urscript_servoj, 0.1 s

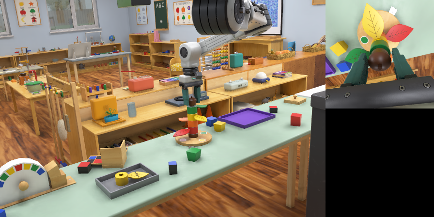R joints 63 86 -111 76 -89 69 -168, 822 -217 986, 0 0 -100, -2 100 0, 50. Torso joints 566. Base. Camera -352 521 1368, 86 -43 -28, -47 -88 -7
servoj([1.1029, 1.5005, -1.9300, 1.3219, -1.5499, 1.2023, -2.9304])
rq_move(120)
set_torso([0.566])
set_base([0.000, 0.000, 0.0000])

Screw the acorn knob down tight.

servoj([1.1001, 1.5034, -1.9333, 1.3253, -1.5566, 1.2006, -2.9219])
rq_move(229)
